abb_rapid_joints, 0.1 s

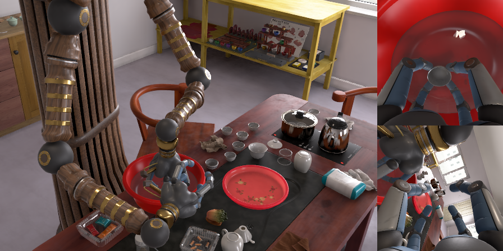R joints 88 28 -83 79 116 -99 -30, 531 -255 222, 0 100 0, 92 0 38, 71, tips 0 -46 179, 45 0 179, 0 45 179, -45 0 179. L joints 9 34 -91 96 34 -94 107, 388 -175 42, 0 0 -100, -93 -38 0, 50, tips 0 33 178, 36 0 179, 0 -36 178, -35 0 179. Torso joints 478. Base. Camera 955 -1294 1108, -34 78 -52, 91 41 2
T_ROB_R: MoveAbsJ [87.8,27.8,-83.3,78.6,116.5,-98.7,-29.8], vmax, fine, tool0;
T_ROB_R: g_MoveTo 71.4;
T_ROB_R: Set_thumb [0.0,-45.6,178.6];
T_ROB_R: Set_index [45.5,0.0,178.8];
T_ROB_R: Set_middle [0.0,45.4,178.8];
T_ROB_R: Set_ring [-45.5,0.0,178.8];
T_ROB_L: MoveAbsJ [8.9,33.5,-91.4,95.6,33.6,-93.9,107.4], vmax, fine, tool0;
T_ROB_L: g_MoveTo 49.6;
T_ROB_L: Set_thumb [0.0,32.7,178.5];
T_ROB_L: Set_index [36.4,-0.3,178.6];
T_ROB_L: Set_middle [-0.1,-36.5,178.4];
T_ROB_L: Set_ring [-35.3,-0.1,178.8];
Set_torso [478.5];
Set_base [0.0,0.0,0.0];

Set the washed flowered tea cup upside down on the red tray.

T_ROB_R: MoveAbsJ [87.9,27.8,-83.3,78.7,116.5,-98.7,-29.7], vmax, fine, tool0;
T_ROB_R: g_MoveTo 71.7;
T_ROB_R: Set_thumb [0.0,-45.8,178.6];
T_ROB_R: Set_index [45.6,0.0,179.3];
T_ROB_R: Set_middle [0.0,45.6,179.3];
T_ROB_R: Set_ring [-45.6,0.0,179.3];
T_ROB_L: MoveAbsJ [14.9,32.8,-95.1,98.8,32.7,-94.5,106.3], vmax, fine, tool0;
T_ROB_L: g_MoveTo 35.1;
T_ROB_L: Set_thumb [0.0,27.1,176.1];
T_ROB_L: Set_index [28.6,-1.2,175.8];
T_ROB_L: Set_middle [-0.1,-28.3,175.5];
T_ROB_L: Set_ring [-27.8,-0.1,176.4];
Set_base [-0.2,0.0,0.0];
